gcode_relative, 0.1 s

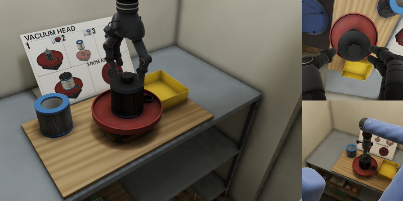R 740 -11 258, 0 0 -100, 98 21 0, 85, tips 0 -55 177, 15 52 178, -15 52 178. Base. Camera 116 386 679, 63 -50 -59, -59 -80 5

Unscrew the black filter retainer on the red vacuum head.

G91 G1 X0.2 Y0.6 Z-5.4 A0.0 B0.0 C0.0 S68.7
M100 (thumb) 0.0 5.9 0.0
M100 (index) 0.0 -6.2 0.0
M100 (middle) 0.0 -6.2 0.0
